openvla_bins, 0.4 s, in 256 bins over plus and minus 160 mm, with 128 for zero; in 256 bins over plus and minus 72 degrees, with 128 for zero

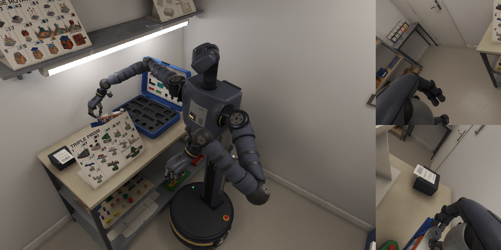R -610 -68 1602, -2 77 64, -78 39 -49, 18, tips 14 31 124, 24 64 125, 6 63 125, -10 40 59, -21 40 54. L -50 213 1000, -2 77 64, 93 -23 30, 21, tips 15 -29 125, 24 -65 125, 7 -65 125, -10 -41 66, -21 -39 60. Base. Camera 1192, 2 -77 -64

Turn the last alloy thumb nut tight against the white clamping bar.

129 129 127 127 164 158 8 128 128 128 128 128 128 128 127 128 128 129 126 128 129 126 128 128 128 128 128 128 57 128 128 128 128 128 128 128 128 128 128 128 128 128 128 128 128 128 128
